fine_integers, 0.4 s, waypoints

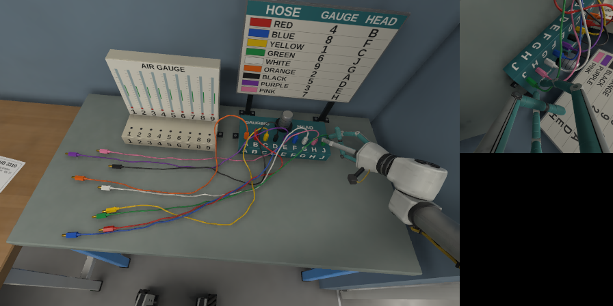R 715 -528 78, 73 37 -57, 51 26 82, 44, tips 0 53 154, 14 8 199, -14 8 199. Base. Camera 236 -191 692, 54 -1 -84, 7 -100 6
71453,-52805,7829,12605,20720,10778,4436,0,5350,15403,1421,759,19928,-1428,753,19894,0,0,0

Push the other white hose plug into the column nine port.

70566,-52970,9664,12606,20723,10770,4334,0,5358,15391,1380,737,19923,-1312,745,19992,-9,-13,-1
